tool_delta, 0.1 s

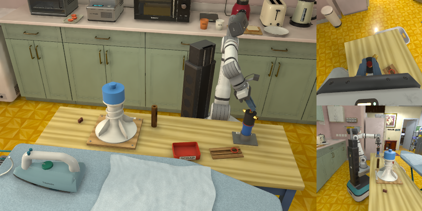R 482 823 1200, 56 80 -19, -31 -1 -95, 16. Base. Camera 1028, 1 57 82, 100 -2 0

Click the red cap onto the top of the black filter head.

R496500505500500500493 B500500500
